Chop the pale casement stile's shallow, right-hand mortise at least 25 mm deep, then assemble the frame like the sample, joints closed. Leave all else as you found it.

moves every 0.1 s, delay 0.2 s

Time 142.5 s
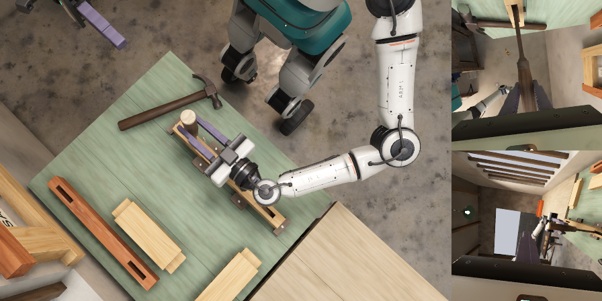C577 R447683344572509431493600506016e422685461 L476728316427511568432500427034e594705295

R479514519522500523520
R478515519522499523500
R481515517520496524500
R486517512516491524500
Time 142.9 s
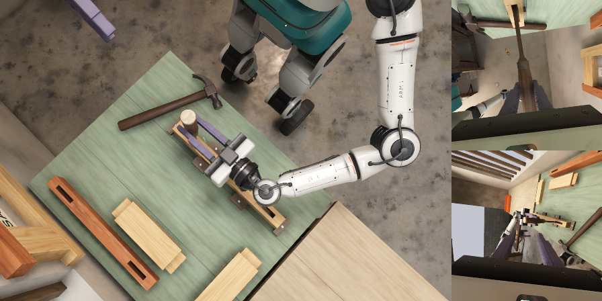C577 R438689352561553442461585536058e420672460 L476728316427511568432500427034e594705295

R492519506513485524500
R497522500510479523500
R500523496507476523500
R501524494506474522500
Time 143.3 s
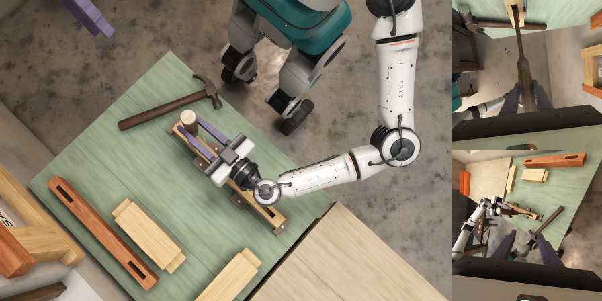C577 R434695356547580464431559541058e419666451 L476728316427512568432500427034e594705295

R500523494507474522500e504489467
R499522494507474522500e505488469
R500521494506474522500
R501522492504473519500
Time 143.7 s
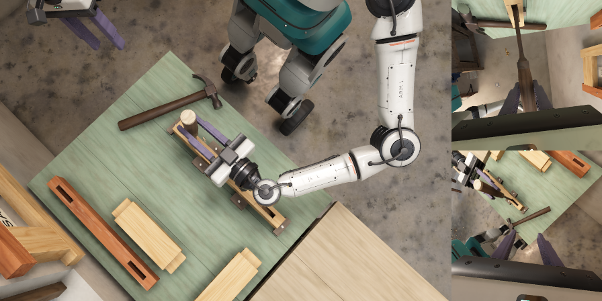C577 R434706353526596488405528512058e420662436 L476728316427511568432500427034e594705295

R502523491503470515500
R504525490501467509500
R506527488500465504500
R507528487500464501500 L500504500
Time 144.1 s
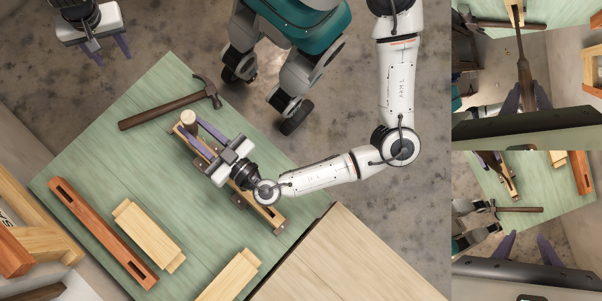C577 R435717349501600500407501462058e423661423 L476728316427511568432500427034e594704295

R508527487500464500500
R509527487500463500500
R509527488499463500500
R508528487499463500500
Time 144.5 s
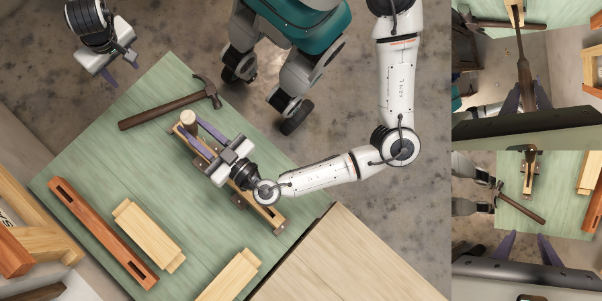C577 R438728345500600501436501423058e424665419 L476728316427512568432500427034e594704295

R508529488500463500500
R507531489500464500500
R506536491500466500500
R504542495500469500500
